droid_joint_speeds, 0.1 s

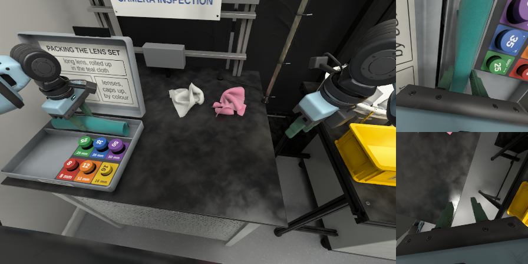R joints 110 46 -66 111 83 -99 32, 511 -204 145, 15 8 -99, 51 -86 0, 41. L joints 109 66 -78 94 84 -89 -62, 528 431 63, 5 0 -100, -100 0 -5, 38. Torso joints 361. Base. Head 8 50. Camera 206 11 458, 64 9 -77, 14 -99 0

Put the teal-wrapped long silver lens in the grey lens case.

[0.00, 0.00, 0.00, 0.00, 0.00, 0.00, 0.00, 0.63, -0.06, -0.01, -0.01, 0.00, -0.07, 0.11, 0.01, 0.71, 0.000, 0.000, 0.000, 0.00, 0.00, 0.00]
